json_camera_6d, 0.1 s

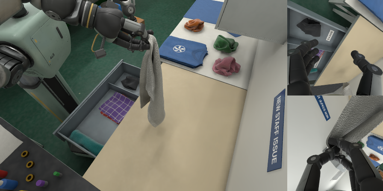R 11 -160 440, 90 23 38, -40 5 92, 0, tips 0 3 140, 23 -6 141, 0 18 150, -23 -4 141. L -25 -323 1025, 26 74 62, 95 -8 -30, 80, tips 0 49 145, 23 -48 147, 0 -48 147, -23 -48 147. Base. Camera 1592, -4 -59 -81
{"right": {"position": [0.011, -0.160, 0.440], "rotation": [-0.194, 0.971, -0.142, -0.398, 0.054, 0.916], "gripper": 0.000, "thumb": [0.000, 0.003, 0.140], "index": [0.023, -0.006, 0.141], "middle": [0.000, 0.018, 0.150], "ring": [-0.023, -0.004, 0.141]}, "left": {"position": [-0.025, -0.323, 1.025], "rotation": [0.171, -0.668, 0.724, 0.950, -0.083, -0.300], "gripper": 0.080, "thumb": [0.000, 0.049, 0.145], "index": [0.023, -0.048, 0.147], "middle": [0.000, -0.048, 0.147], "ring": [-0.023, -0.048, 0.147]}, "base": [0.000, 0.000, 0.000]}

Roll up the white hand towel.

{"right": {"position": [0.011, -0.171, 0.444], "rotation": [-0.132, 0.965, -0.228, -0.421, 0.154, 0.894], "gripper": 0.000, "thumb": [0.000, 0.014, 0.132], "index": [0.023, -0.006, 0.141], "middle": [0.000, -0.005, 0.141], "ring": [-0.023, -0.004, 0.141]}, "left": {"position": [-0.025, -0.323, 1.025], "rotation": [0.171, -0.667, 0.725, 0.950, -0.083, -0.300], "gripper": 0.080, "thumb": [0.000, 0.050, 0.145], "index": [0.023, -0.048, 0.147], "middle": [0.000, -0.048, 0.147], "ring": [-0.023, -0.048, 0.147]}, "base": [0.000, 0.000, 0.000]}
